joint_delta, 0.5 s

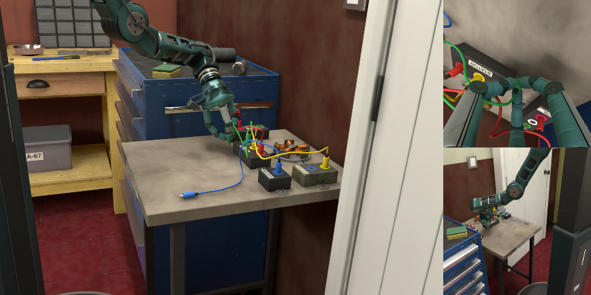R joints -42 23 52 -50 -93 -47, 469 176 850, 31 -12 -94, -15 97 -18, 7, tips 0 -11 150, 10 6 151, -11 6 151. Torso joints 823. Base. Camera 338 -949 1246, 9 93 -36, 100 -9 3

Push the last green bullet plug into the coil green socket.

R488477746470450201522t500526482i466481469m535480468 B500500500
